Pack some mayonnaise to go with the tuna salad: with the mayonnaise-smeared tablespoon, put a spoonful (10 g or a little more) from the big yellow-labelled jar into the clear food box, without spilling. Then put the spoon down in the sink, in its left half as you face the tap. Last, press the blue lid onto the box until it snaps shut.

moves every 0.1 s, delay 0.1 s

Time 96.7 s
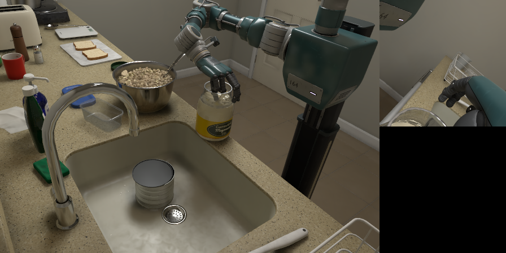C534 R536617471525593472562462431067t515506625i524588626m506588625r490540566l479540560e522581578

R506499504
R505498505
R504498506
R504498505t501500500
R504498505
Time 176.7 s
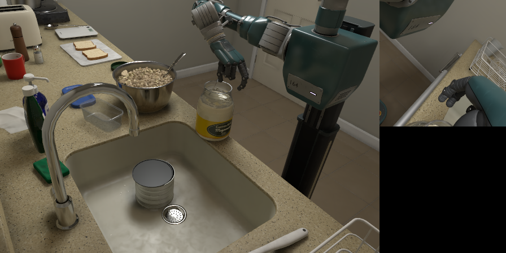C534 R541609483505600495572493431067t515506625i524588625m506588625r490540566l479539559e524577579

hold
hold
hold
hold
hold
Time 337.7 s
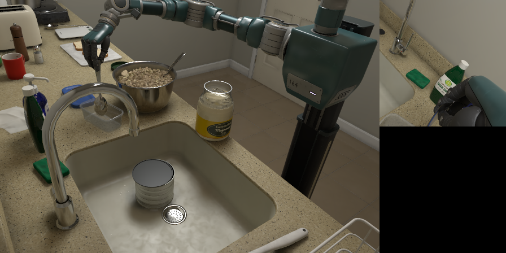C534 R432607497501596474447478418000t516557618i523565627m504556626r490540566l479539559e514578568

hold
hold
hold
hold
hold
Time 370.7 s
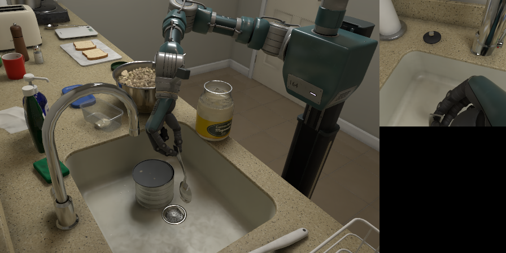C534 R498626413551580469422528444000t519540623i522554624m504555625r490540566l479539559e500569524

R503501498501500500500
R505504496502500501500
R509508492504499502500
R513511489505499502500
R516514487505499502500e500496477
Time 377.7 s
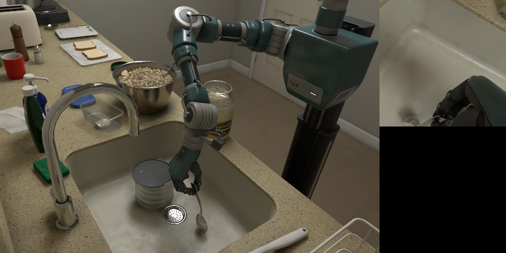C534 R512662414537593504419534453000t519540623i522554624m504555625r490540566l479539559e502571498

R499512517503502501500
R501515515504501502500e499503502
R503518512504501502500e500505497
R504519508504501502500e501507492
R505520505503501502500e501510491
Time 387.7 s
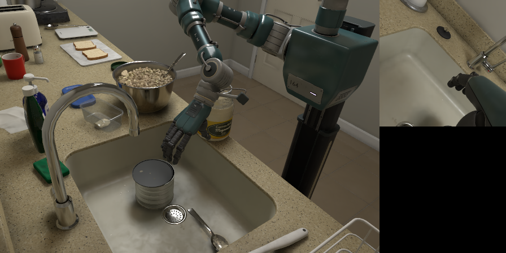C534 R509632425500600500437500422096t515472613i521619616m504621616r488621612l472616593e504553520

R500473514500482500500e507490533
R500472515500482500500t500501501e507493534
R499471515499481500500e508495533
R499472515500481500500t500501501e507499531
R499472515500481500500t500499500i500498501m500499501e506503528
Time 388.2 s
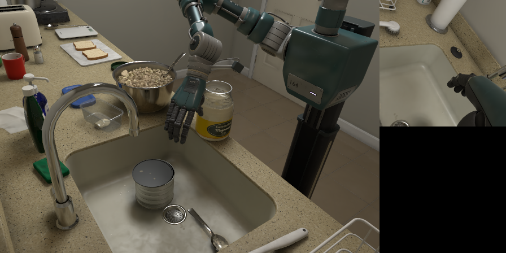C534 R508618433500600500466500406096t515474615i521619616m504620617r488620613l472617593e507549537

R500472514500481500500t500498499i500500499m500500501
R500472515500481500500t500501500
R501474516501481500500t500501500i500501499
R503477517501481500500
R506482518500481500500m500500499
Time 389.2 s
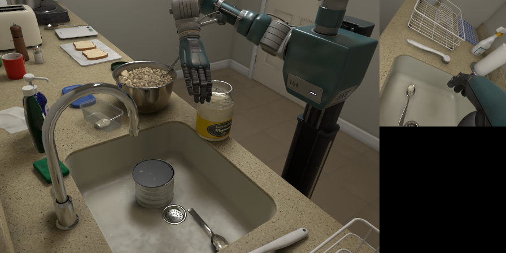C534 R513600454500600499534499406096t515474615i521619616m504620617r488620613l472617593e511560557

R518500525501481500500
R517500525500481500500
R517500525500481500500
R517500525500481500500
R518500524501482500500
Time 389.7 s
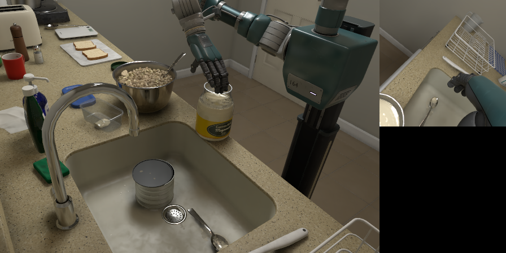C534 R521601468500600499564500424096t515474615i521619616m504620617r488620613l472617593e514565564

R518501524501482500500
R517500525501481499500e507503511
R516500524500482499500e507505511
R515500521500485500500e506506509
R513500517501487500500e504505507
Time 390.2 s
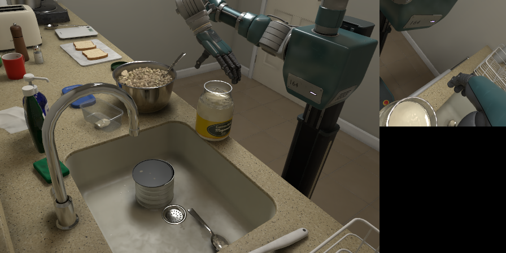C534 R529601481500600499585500448096t515474615i521619616m504620617r488620613l472617593e517568569

R509500512501491500500e503502504
R506500506501495500500
R504500503500498500500
R502500501500499500500
hold
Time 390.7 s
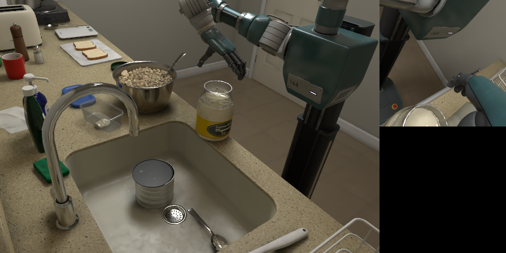C534 R531601485500600500590500456096t515474615i521619616m504620617r488620613l472617593e517569571

hold
R502499499
hold
R503499499
R503499499
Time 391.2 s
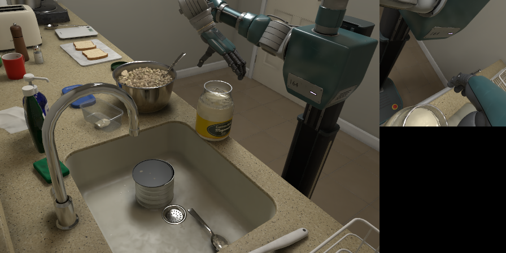C534 R532601485500600500590500456096t515474615i521619616m504620617r488620613l472617593e517568570

hold
hold
R502507499
R502516499
R502523499
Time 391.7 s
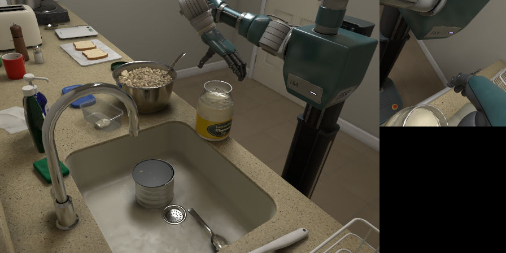C534 R532604485500600500590500456096t515474615i521619616m504620617r488620613l472617593e517569571

R502525498
R502523498
R502518499
R502513500
R502509500
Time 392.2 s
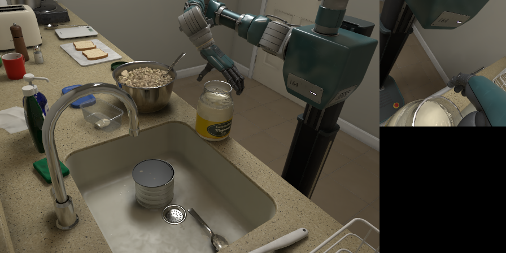C534 R532615484500600500590500456096t515474615i521619616m504620617r488620613l472617593e517573571

R502505500
hold
hold
hold
Rt500503503i500496503m500496504r500495503l500495504
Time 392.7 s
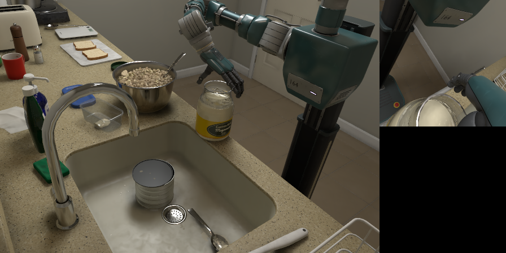C534 R532616484500600500590500456096t515474615i521619616m504620617r488620613l472617593e517573571

Rt500505503m500496503
Ri500496503m500495504r500496503l500495504
Ri500495503m500494503r500496503l500495504
Ri500495503m500495503r500496503l500495504
Rt500502501i500495503m500494503r500495503l500495504
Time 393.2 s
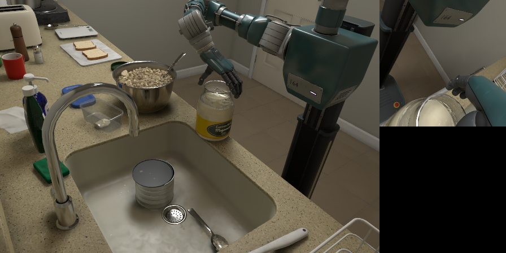C534 R532616484500600500590500456096t515480618i521612620m504612622r488613618l472609599e517573571

Rt500502502i500496503m500495503r500495503l500495503
Rt500503502i500496502m500495502r500495503l500495503
Rt500503502i500494503m500495502r500495502
Rt500506503i500494503m500495501r500495501l500499501
Rr500495500
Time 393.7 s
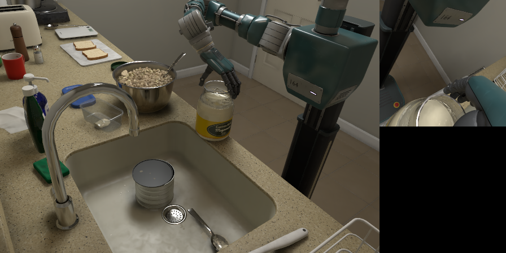C534 R532616484500600500590500456096t515484621i521605624m504605625r488606622l472603603e517573571

Rt500505502i500497501m500495500r500495500l500499500
Rt500505502i500496501m500496500r500495500l500498501
Ri500493501m500496500r500495500
Rt500504501i500494500m500495500r500495500l500501500
Rt500498500m500495500r500495500
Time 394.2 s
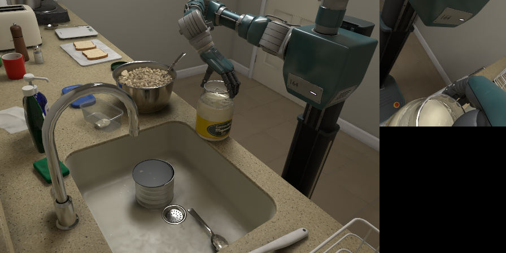C534 R532616484500600500590500456093t515490624i521596626m504598625r488598621l472602604e517573571

Ri500497500m500495500r499495500
Ri500495500m500501500r499495500l500498501
Rm500501500r500495500l500497502
Rt500506502i500498500m500498500r500498500l500494503
Rt500521504i500490501m500493500r500499500l501491504
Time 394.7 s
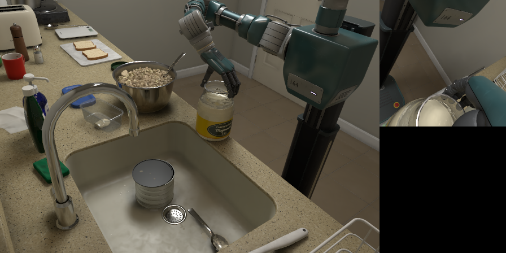C534 R532616484500600500590500457093t515488623i521595625m504597625r487592621l472599605e517573571

Rt501535504i499483501m500489500r500495500
Rt501536503i499479501m500488500r500494500
Rt500534502i499475500m500484499r501492500
Rm501483499l499499500
hold
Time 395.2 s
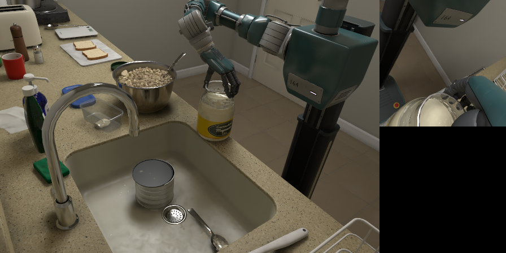C534 R532616484500600500590500457083t516497626i521595625m504596625r487592621l473590609e517573571

Rr501492500
hold
hold
R500499500t498531501i499475500
R499497500
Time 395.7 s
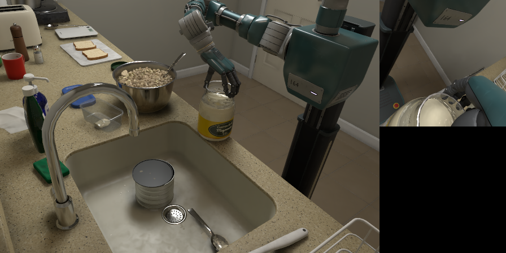C534 R533616484501600500590499457083t516498626i521595625m504596625r488592621l473586610e517573571

R499496499
R500494499
R502493499
R503492499
hold
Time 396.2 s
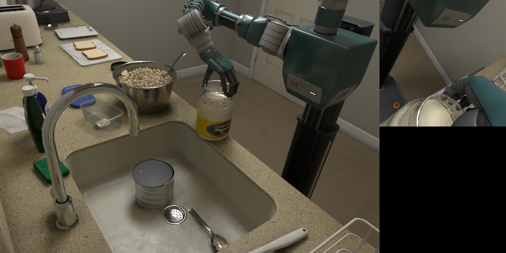C534 R532616484500600500590500456083t516496625i521593626m504595626r488591621l473586610e517573571

hold
Rt497532501i499477499
hold
R501495500
hold
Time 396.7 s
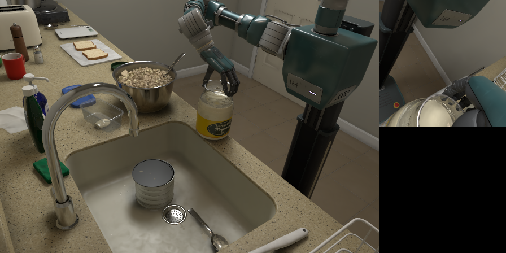C534 R532615484500600500590500457083t515496625i521593626m504594626r488590621l473587610e517573571

R500494501
R498494503
R496494504
R495491505500499500500
R494491505
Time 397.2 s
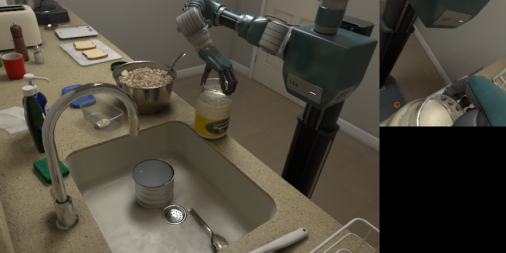C534 R530614486501600500590499457083t514495625i521592626m504594626r488590621l473587610e518573572

R494493506500498501500
R494495506
R494495506500498501500
R494495506t500533502i499479500m500487499r500493500
R494495507500498500500
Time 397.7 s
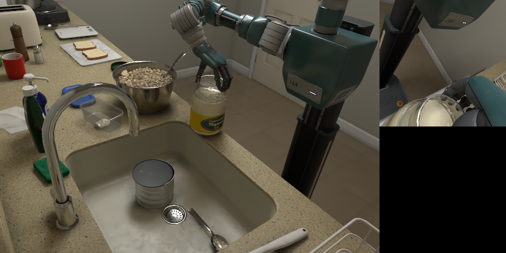C534 R525614489500600500591500460083t514495625i521592626m504594626r487590621l473587610e519574574

R493495506500498500500
R493495506
R495496505500499501500
R497497504500498501500
R498497502
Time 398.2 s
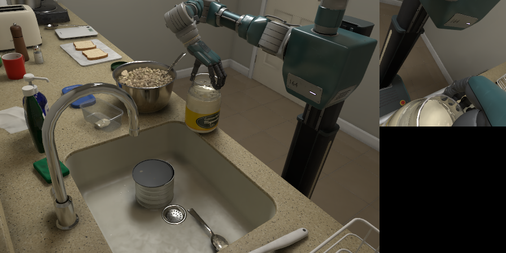C534 R521614493500600500593500462083t515495625i521593626m504594626r487590622l473587610e520575575

R500498501
R501499500
R502500500
R502499499
hold
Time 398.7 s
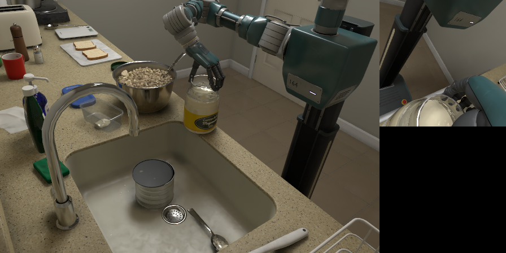C534 R521616493500600500593500463083t515495625i521593626m504594626r487590622l473587610e520576575

R502497499
hold
hold
R502501500t499516502i500489500m500493499r501497500l500501500
Rt499500500i500499500m500500501r500501500l500499500e502498501
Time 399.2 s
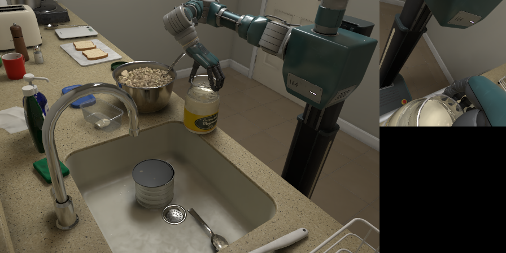C534 R521616493500600500593500463084t516495625i521593626m504594626r487590622l473588610e520576575

Rt499499500i500501500m500501500l500501500
R501500498t499500500i500502500m500502500r500502500l500502499
Rt499501500i499502500m500502499r500503500l500503499
Rt498501500i499503500m500503500r500504500l500503499
Rt497495497i499513498m500511499r500510500l499511495
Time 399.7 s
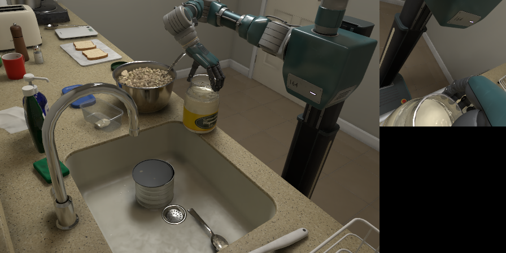C534 R520616493500600500593500463094t517488623i521596625m504597626r487593622l473590609e520575575

Rt497488493i500517495m500516496r500520496l500517491
Rt502484490i500516493m500515495r500520494l500520488
R502500500500500500500t497488492i500511494m500511495
Rt500497498m500506497r500507497l500508495
Rt499503502i501507496
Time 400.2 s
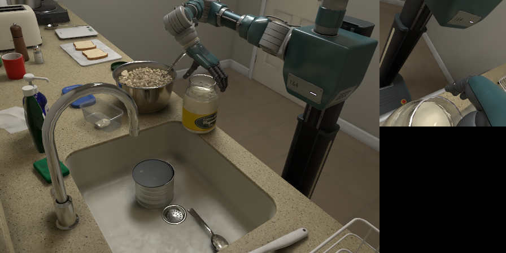C534 R521616493500600500593500463096t514472614i521614621m504616620r487615616l472612596e520575575

Rt502504503i501505496l500502499
Rt502502502i501504497
Rt502502501i500504497
Rt499501501i500504497
Rt498501500i500504497
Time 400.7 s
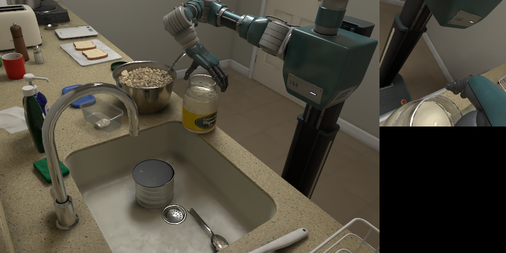C534 R521616493500600500593500463096t517477617i521615620m504617620r487617616l472614595e520575575

Ri500504497
Ri500504497
R501500500i500504497
Ri500504497
Ri500504497
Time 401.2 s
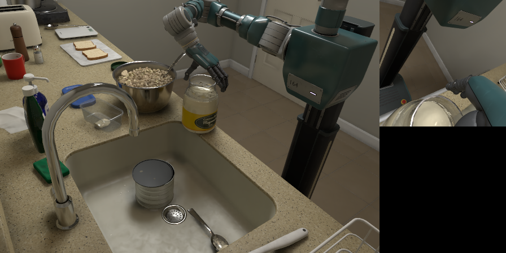C534 R521616493500600500593500463096t515477617i521615620m504617620r487617616l472614595e520575575

hold
hold
R502494500i501504497
R502488500i501504497
R501480499i501504497
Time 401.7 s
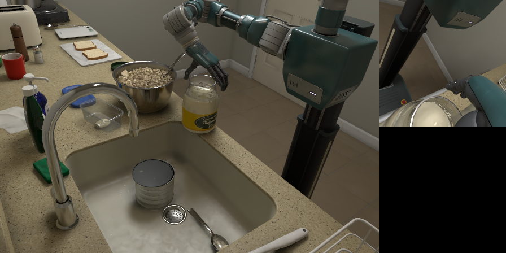C534 R521614493500600500593500463096t515477617i521615620m504617620r487617616l472614595e520575575

R501475499i500503497
R501472500i500503497
R502473500i500503497
R502478500i500504497
R502484499i500504497
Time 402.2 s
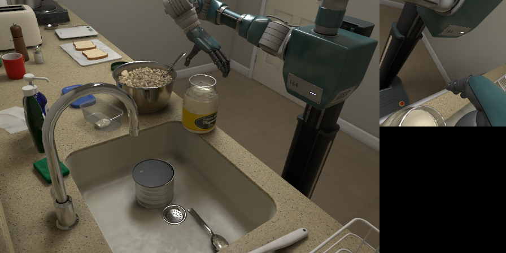C534 R521601493500600500593500463096t515477617i521615620m504617620r487617616l472614595e519572573

R501492499i500504497
Ri500504497
hold
hold
R498499499500503500500t500503502i500499500m500497502r501497502l500497502
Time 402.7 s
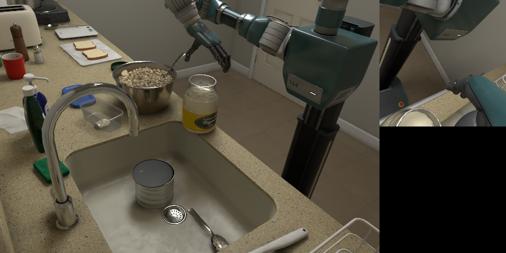C534 R521599493500600500593500463096t515477617i521615620m504617620r487617616l472614595e519571573

R493500499500506500500
R486500499499511499500
R481500499499515499500
R477500498499518500500
R476501498499519500500e505501505
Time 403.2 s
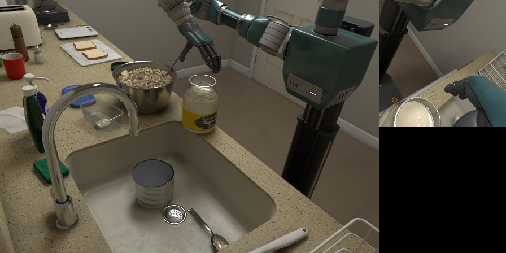C534 R512599492501600498583498444096t515481619i520610622m504614622r488614618l473608600e520573575

R475501497499519499500
R475500498498519499500
R475500498498519500500
R475500498499519500500
R476500498499519499500
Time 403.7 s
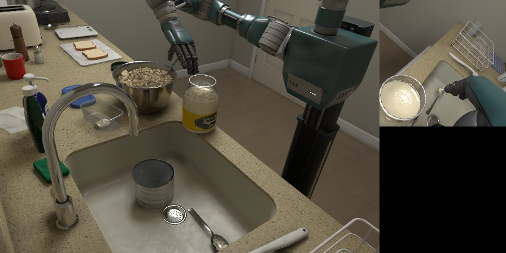C534 R498600491502600495558495419096t515480619i520610622m504614622r488614618l473608600e522574577

R475500498499519499500
R475500498499519500500
R475501498499519500500
R475502499499519500500
R475502500499519500500
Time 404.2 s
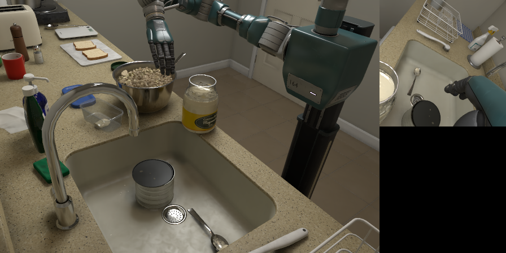C534 R483601490502600493526492404096t515480619i520610622m504614622r488614618l473608600e522574577

R474504503500519501500
R473507506501519502500
R471509508502519502500
R470510509502519502500
R470510509503519502500e501496500
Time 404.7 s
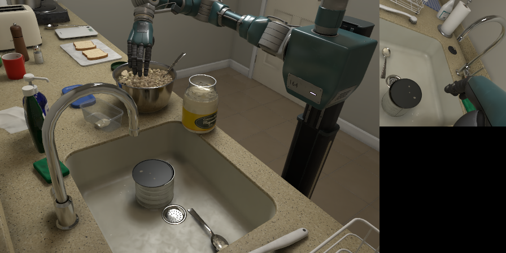C534 R467605493498600494491494401096t515480619i520610622m504614622r488614618l473608600e522575578

R471510509503519502500e499497499
R471509509502519503500e498499498
R470511510503519502500
R470510510503519502500
R470510509503519502500
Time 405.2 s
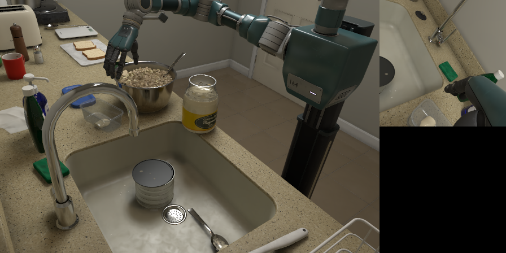C534 R450610498495600501458498409096t515480619i520610622m504614622r488614618l473608600e521574576

R470510509503519503500
R470510509502519503500
R471511509502519502500
R470511510503519502500
R470511511503518502500
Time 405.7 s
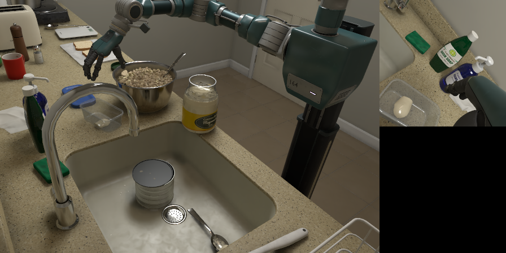C534 R433616503493599507429500430096t515480619i520610622m504614622r488614618l473608600e516572570

R470513514502515502500e489495485
R469516520502511502500
R468519526501507502500
R469524531
R469526534
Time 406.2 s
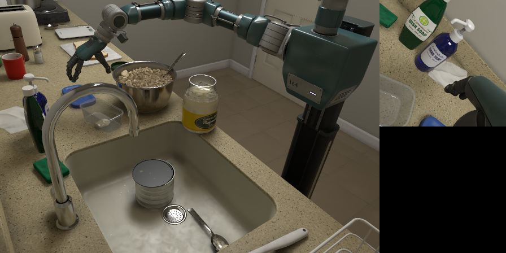C534 R415626515493599511418500443096t515480619i520610622m504614622r488614618l473608600e511573563

R470525533
R473522531
R480516523
R488510515
R496504507
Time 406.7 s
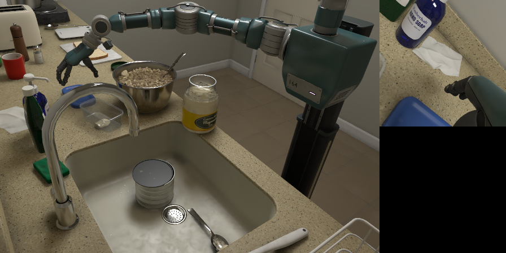C534 R402637529492599511418500443096t515480619i520610622m504614622r488614618l473608600e505580553

hold
hold
hold
R502499499
R502501499
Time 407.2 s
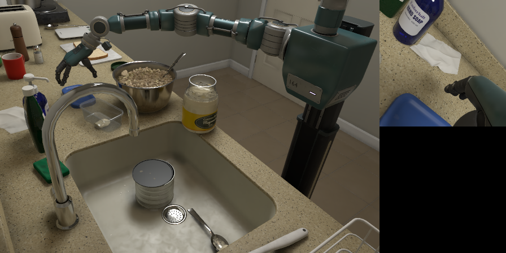C534 R401637530492599511418500443096t515480619i520610622m504614622r488614618l473608600e505581552

R503509498
R503518498500501500500
R504528496
R504533496e496514491
R504530497
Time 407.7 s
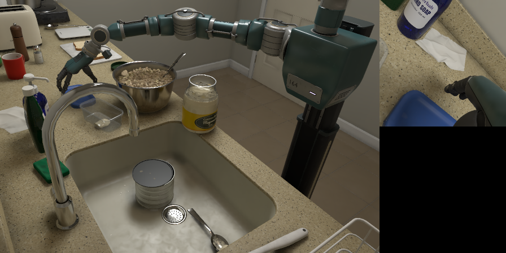C534 R401649528493599511417500444096t515480619i520610622m504614622r488614618l473608600e504585550

R503522498
R503516499
R503510499
R503504499
hold
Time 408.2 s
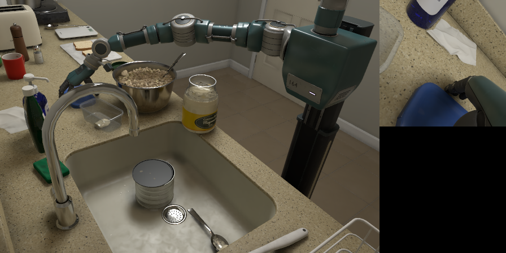C534 R401658528492599511417500444096t515480619i520610622m504614622r488614618l473608600e504589548

Ri501504497
Ri501505496
Ri501506495
Ri501503497
Ri500500499
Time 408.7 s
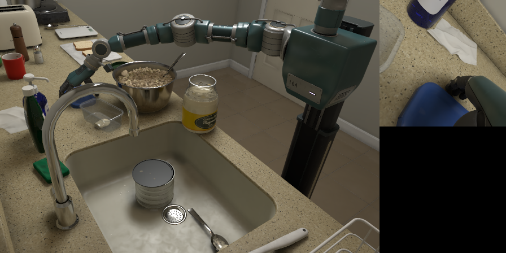C534 R401658528492599511417500444096t515480619i521615618m504614622r488614618l473608600e504589548

R504497499i500498502
hold
R504498499i500499501
hold
hold
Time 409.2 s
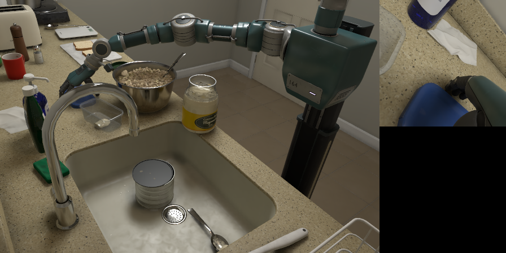C534 R402657528492599511417500444096t515480619i521613620m504614622r488614618l473608600e504589549

Rt500507503i500495503m500494503r500495503l499493505
hold
Rt500506503i500494503m500494503r500495503
Rt500503502i500494503m500494502r500494502l500496502
Rt500502501m500494501r500494501l500495502
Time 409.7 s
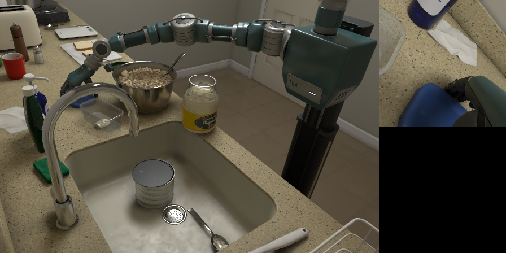C534 R402657528492599511417500444096t515487622i521607624m504609625r488608621l472599605e504589549

Rt500504502m500494501r500495500l500495502
Rt500506501i500497501r499495500l500495502
Rt500502501i500501500m500494501r499495500l500494501
Rt500498499r500494500l499495501
Rr500500501l499497500
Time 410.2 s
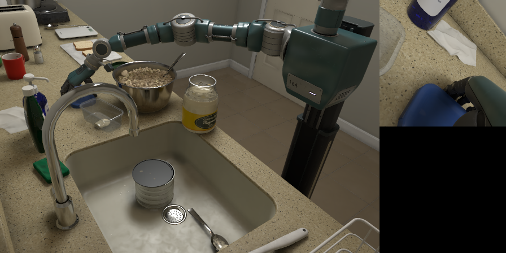C534 R402657528492599511417499444096t515488623i521606624m503604625r487600621l473585610e504589549

Rt500499500m501495500r500501500l499501499
Rl499503498
Rm501495500l499503498
Rm500494500l499504498
Rl499508498
